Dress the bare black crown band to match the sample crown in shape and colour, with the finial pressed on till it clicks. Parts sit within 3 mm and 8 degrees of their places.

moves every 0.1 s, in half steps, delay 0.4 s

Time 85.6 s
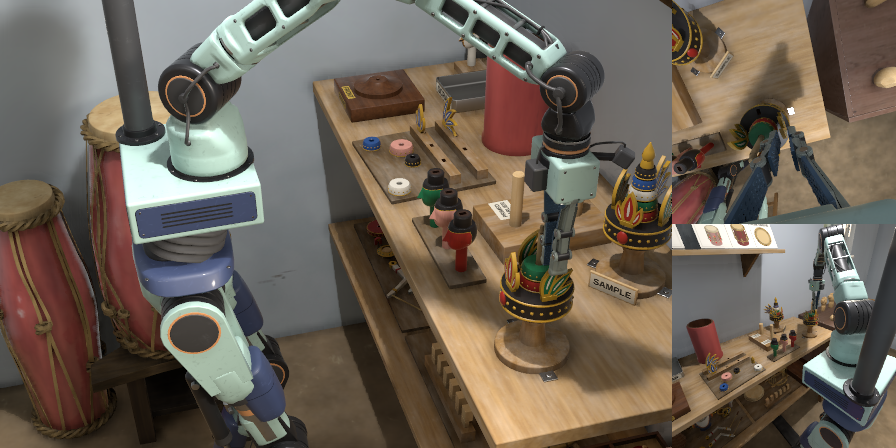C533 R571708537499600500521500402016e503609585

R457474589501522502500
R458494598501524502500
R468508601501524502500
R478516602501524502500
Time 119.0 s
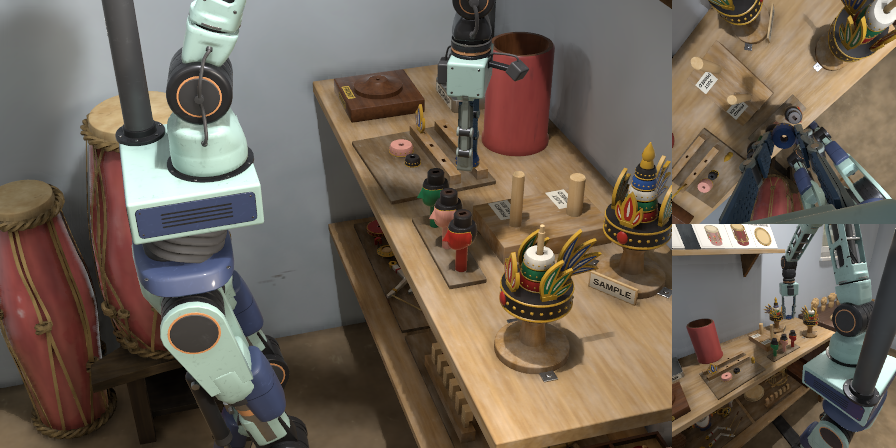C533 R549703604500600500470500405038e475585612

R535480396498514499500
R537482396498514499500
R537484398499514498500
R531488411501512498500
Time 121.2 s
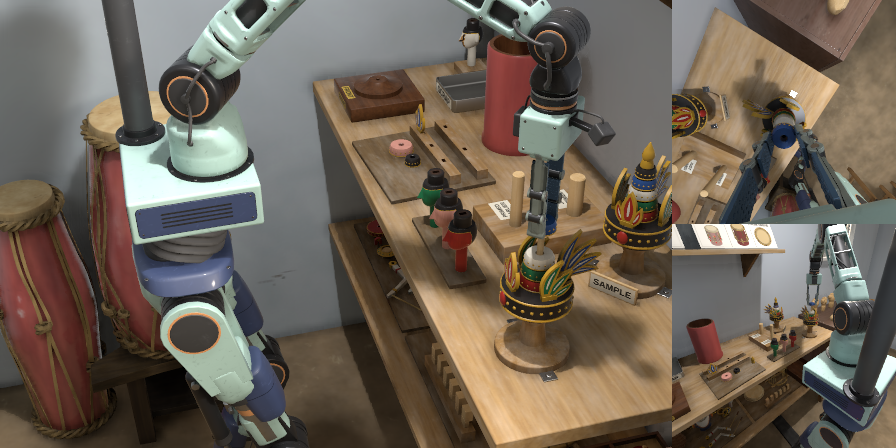C533 R568699547499600500446500416038e497601591

R500522500
R500516500
R500508500
hold
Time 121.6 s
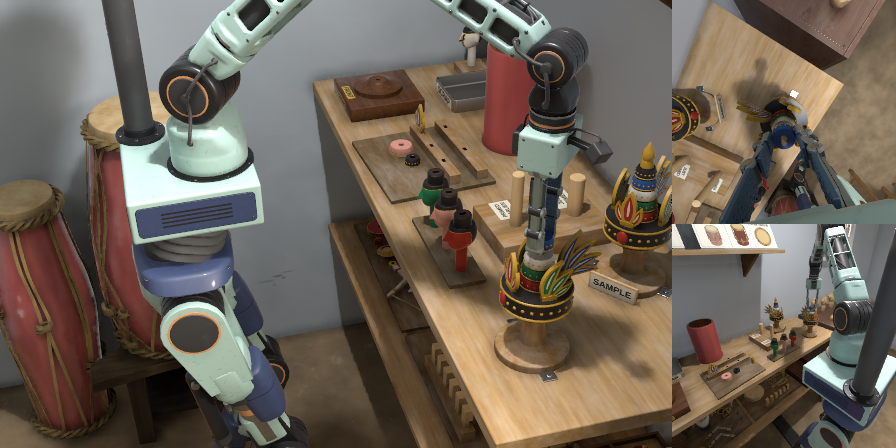C533 R568706547499600500446500416037e499603591

hold
R500502500500500500514
R500502500500500500509
hold
hold
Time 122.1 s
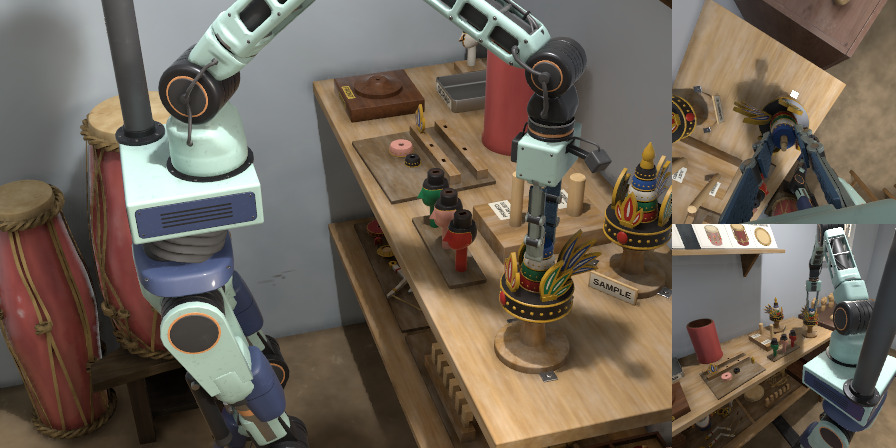C533 R568709547499600500446500416037e500604590

R500488500
R500466500
R493454510
R477456529
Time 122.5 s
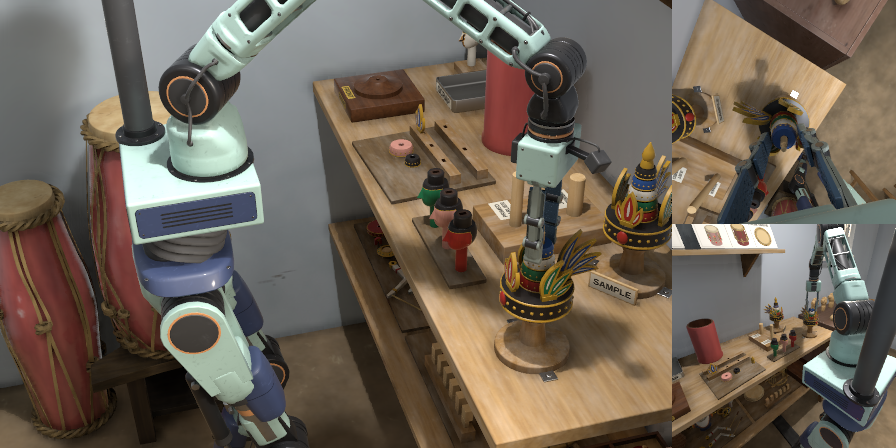C533 R568709547499600500446500416046e500604590

R460468551500498500497
R445480571
R442492583
R444500590
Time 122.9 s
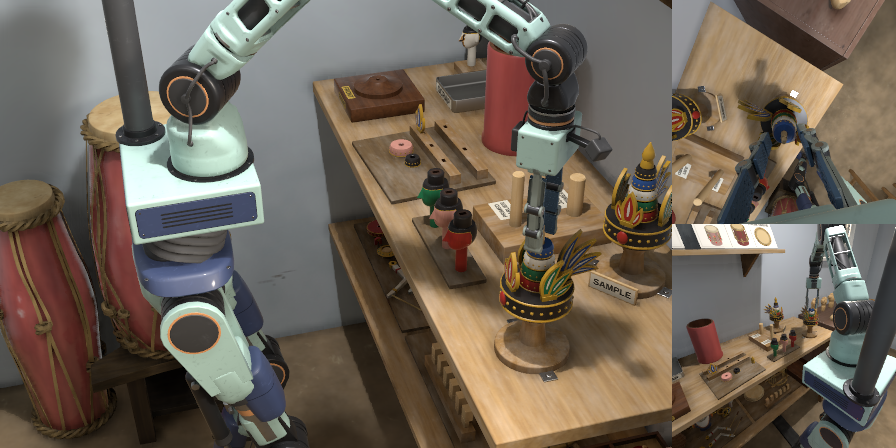C533 R568703548499600500446500416046e497602591

R454506593501498502500
R462510599
R472514602
R477514604500498500500
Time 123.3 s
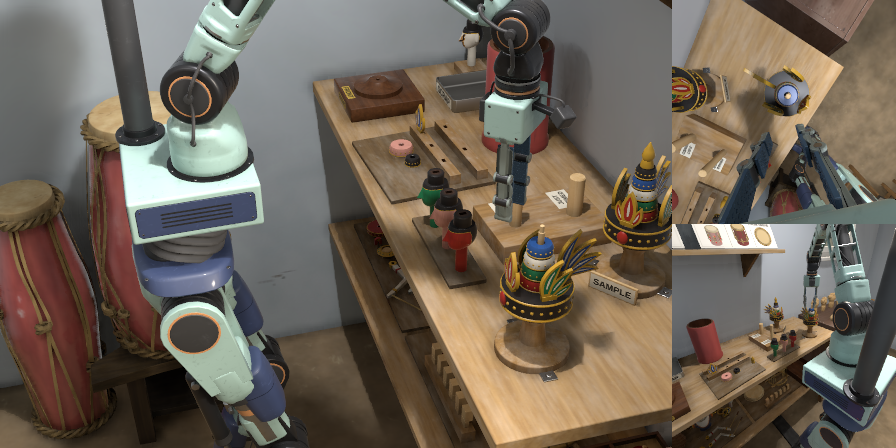C533 R557698563500600500447500415043e486591600

R479514604
R479514604501498502500
R482514603
R483516606502498501500
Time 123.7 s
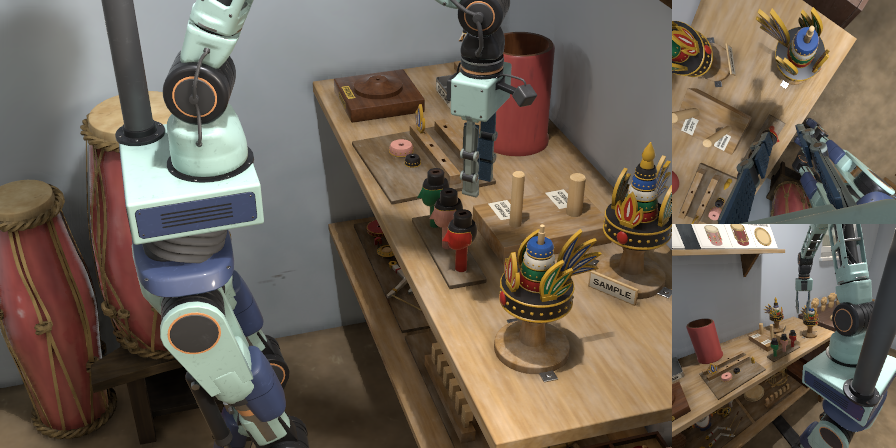C533 R548700584500600499448499415043e476585608

R484514604
R486514604502498501500
R485514606502498501500
R485516606
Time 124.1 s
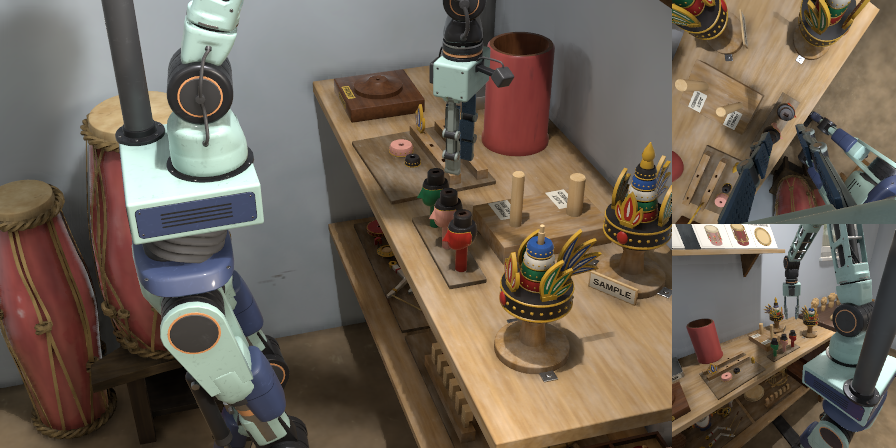C533 R544704607499600499449499414043e472583614

R485516606502498501500
R486516604
R486518602500498500500
R486520604
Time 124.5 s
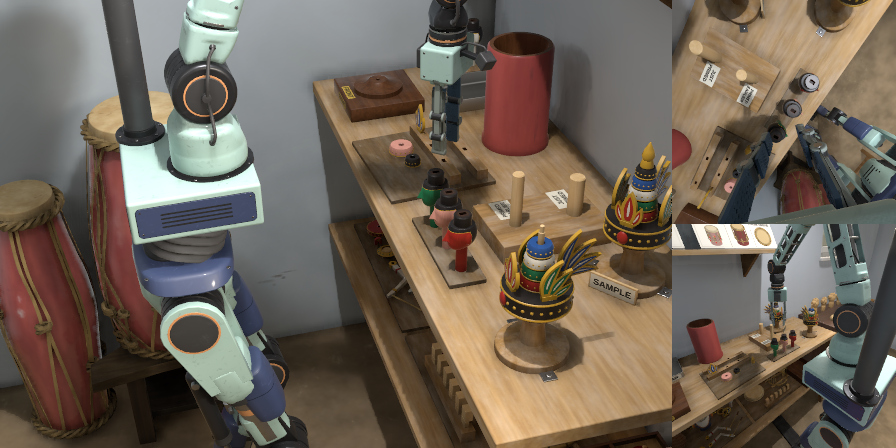C533 R541707630499600499450499413043e471584620

R486526602502498499500
R487532600
R487538598502498501500
R488544595
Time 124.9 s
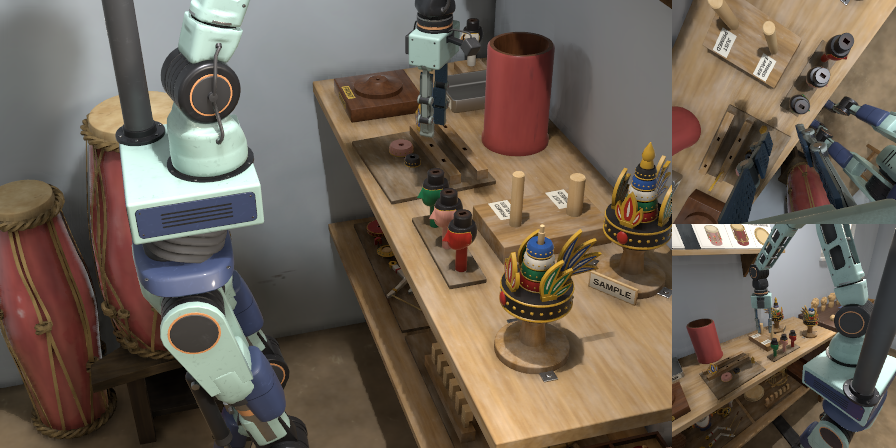C533 R538710651499600499451499413043e473586628

R489556586
R489568578502498499500
R492578562
R495584544
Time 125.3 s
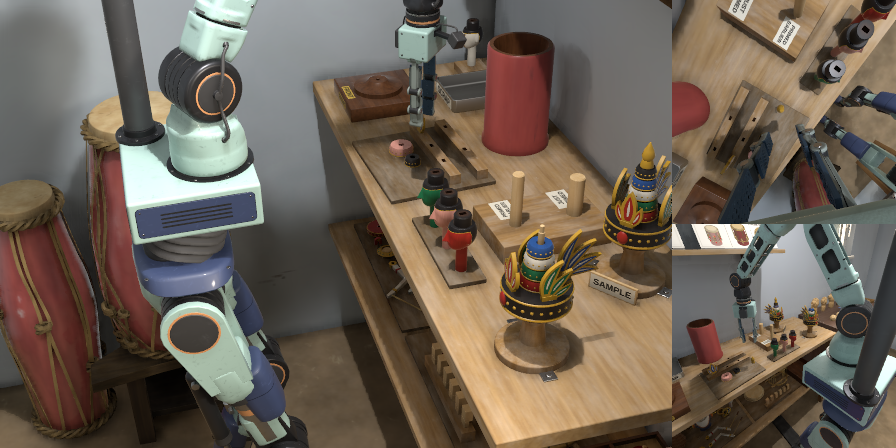C533 R534718676499600499452499412043e478591639

R498576527
R499556510
R500532500
R501514498
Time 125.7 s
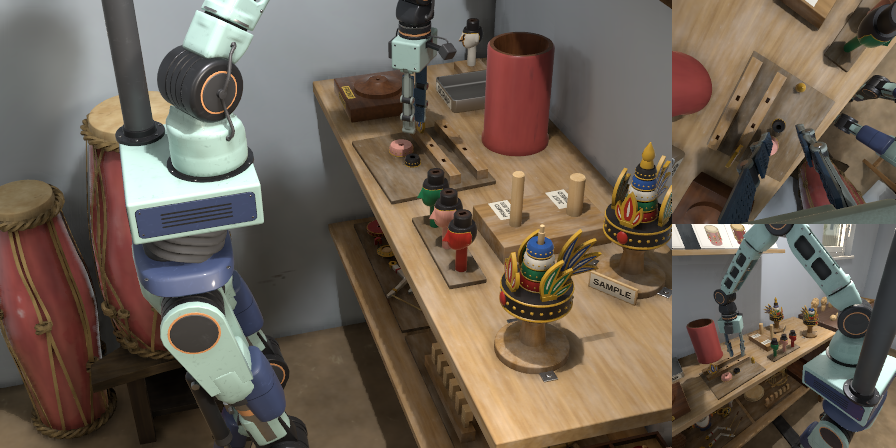C533 R532732693499600499453499412043e484601652

hold
hold
hold
hold
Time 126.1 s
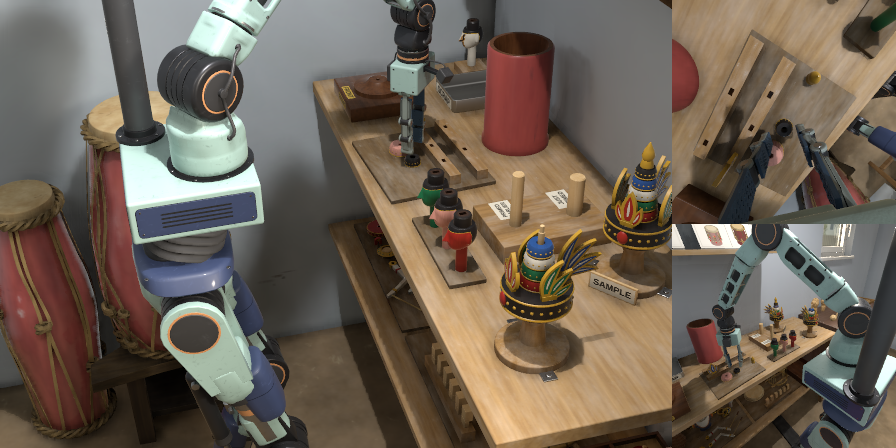C533 R532745697499600500453499412043e488609658

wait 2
R498518499
R498536499
R500542500
R500536500
R500520500
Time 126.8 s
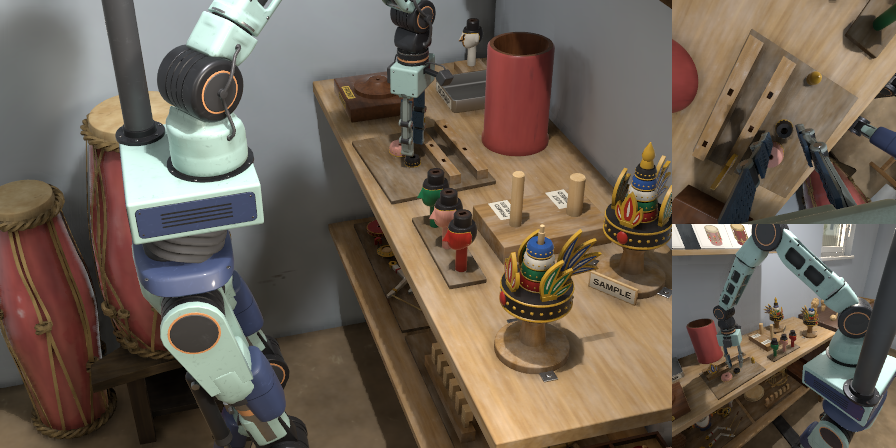C533 R532745697499600500453500412043e489609658

R500506500
hold
R500500500500498500460
R500500500500498500460
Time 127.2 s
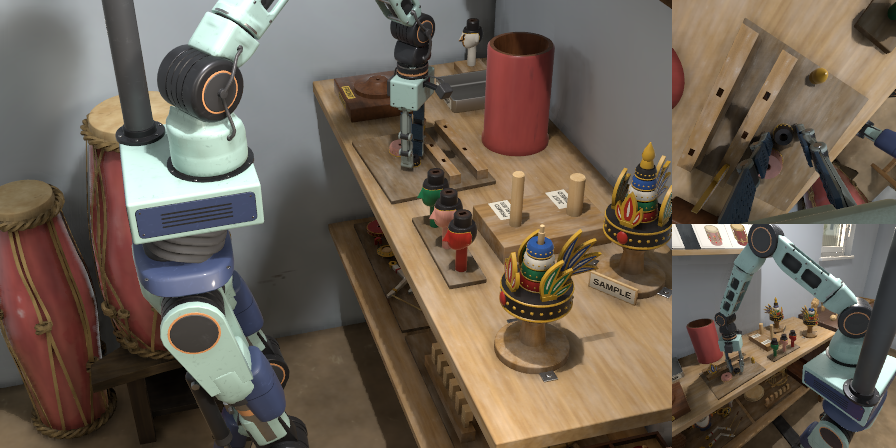C533 R532753697499600500453500412043e491614661

R500500500500500500460
hold
hold
hold
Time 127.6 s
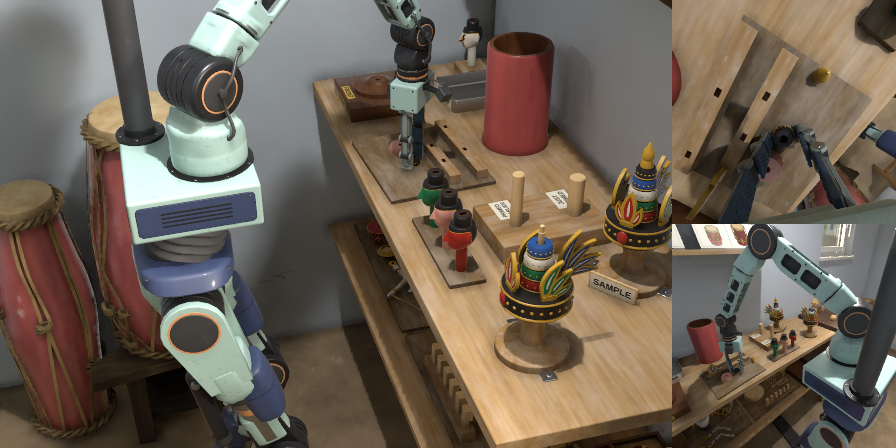C533 R532754697499600500453500412043e492614661

R500476500
R501450496
R502426486e481454465
R505414476
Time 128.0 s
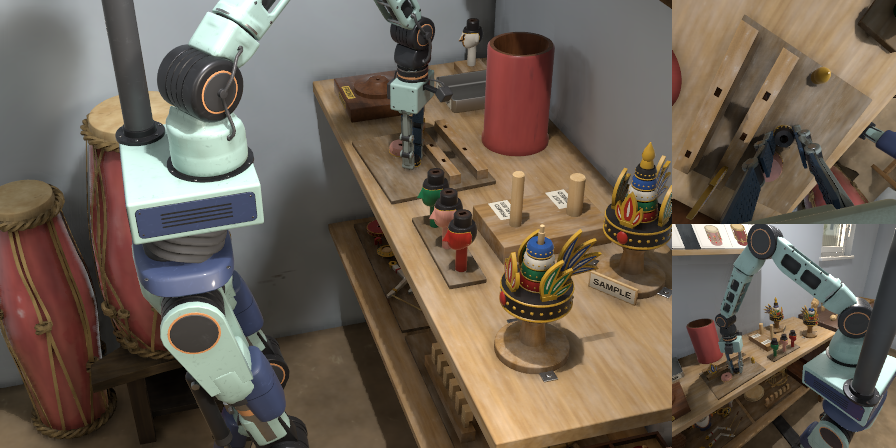C533 R532754697499600500454500411032e492614661

R512408460
R514414446
R517426430
R520436420
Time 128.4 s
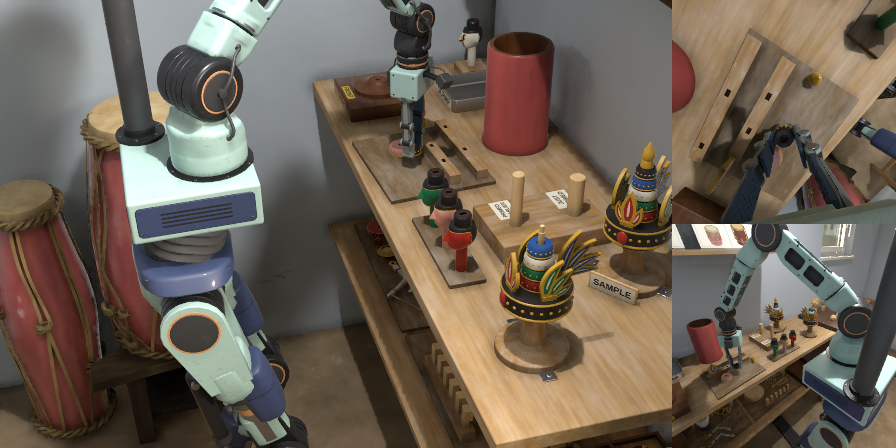C533 R532745695500600500454500411032e489608657

R521446415
R523454409
R524462407
R525466403
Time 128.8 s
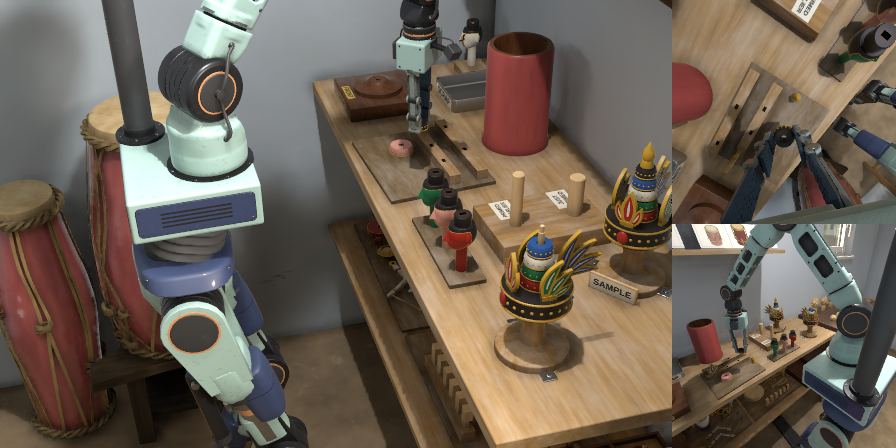C533 R535725684500600501454501411032e482596644

R525470401
R525476401
R525480401
R525480401
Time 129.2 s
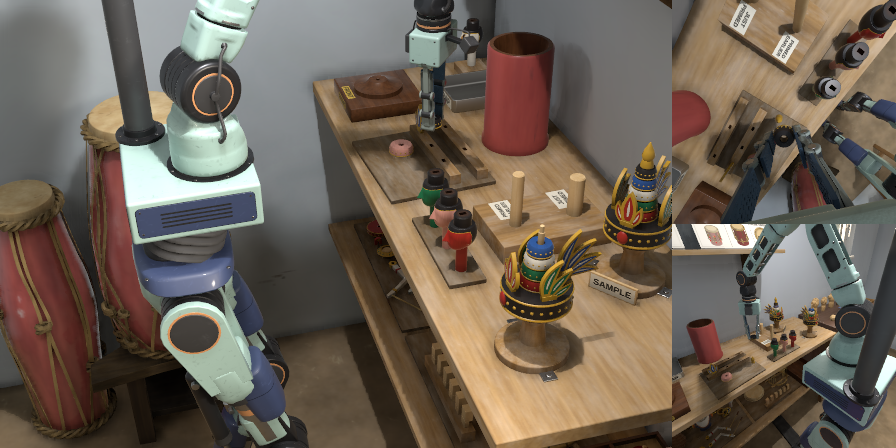C533 R540715664500600501454500411032e478589632

R524480399
R524482399
R526482399498500499500
R526480399
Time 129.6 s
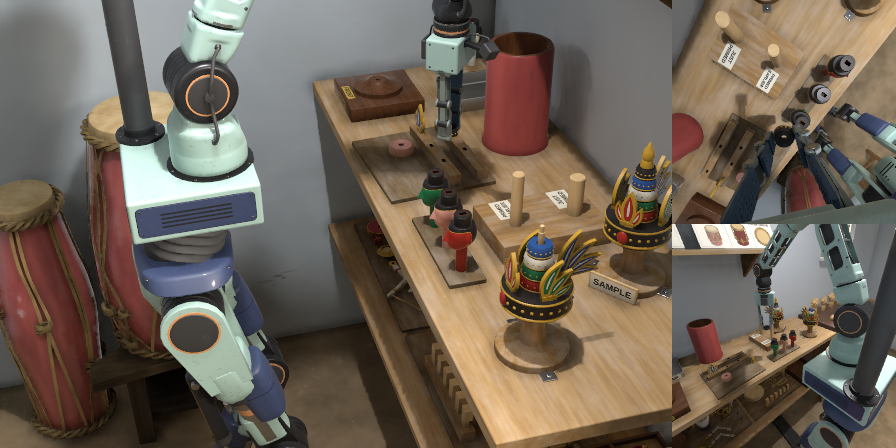C533 R544709645499600501454500411032e477586624

R526480399
R526480399
R525482401
R524482399
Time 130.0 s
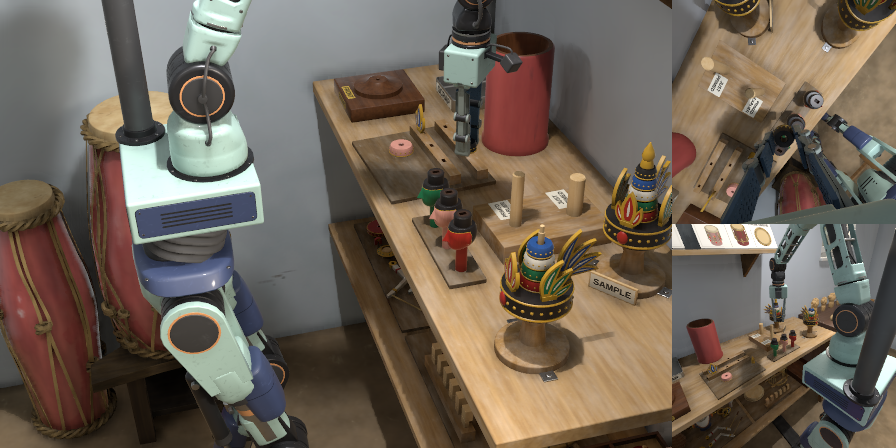C533 R551705619499600501454500411032e477586616

R524482399
R526482399
R527482397
R524482399498500499500
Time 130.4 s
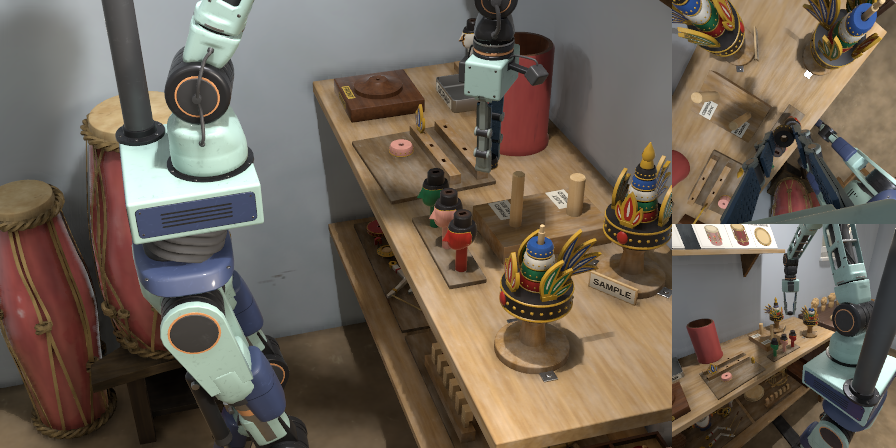C533 R556701600499600501454500411032e480587610

R524484399
R525486403
R521490415
R516496432
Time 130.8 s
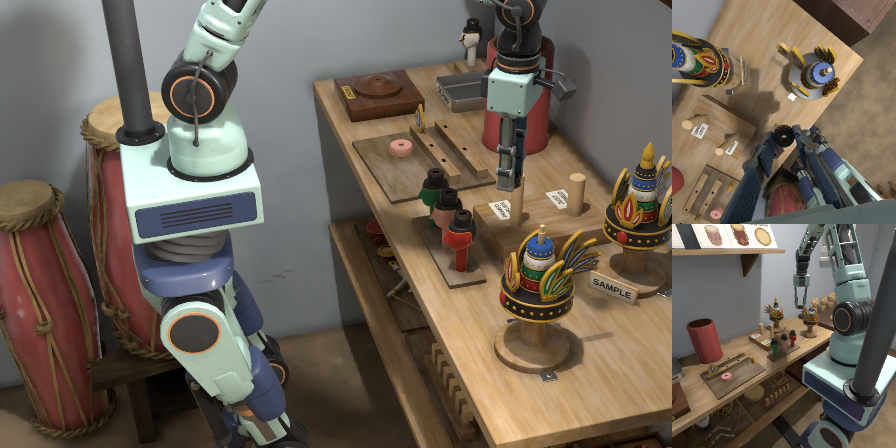C533 R562696575499600501454500411032e486591602

R510506459
R506512481
R504508495
hold
